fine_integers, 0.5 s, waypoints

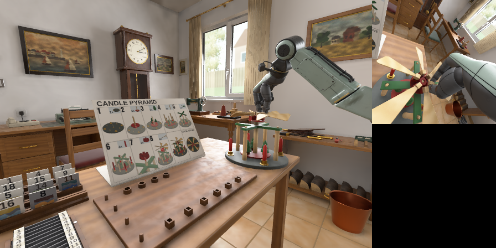R 479 147 205, -1 -6 -100, 98 -20 1, 0, tips 19 43 148, 22 68 150, 8 54 75, -13 51 68. Camera -105 724 273, 92 -35 -16, -35 -94 -1
47924,14726,20490,24016,19592,-635,0,1914,4251,14793,2168,6757,15032,825,5445,7540,-1337,5136,6760

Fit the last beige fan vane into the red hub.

47629,14779,20440,25082,18200,-765,0,2167,5850,14258,2480,4914,14348,824,5443,7525,-1332,5053,6805
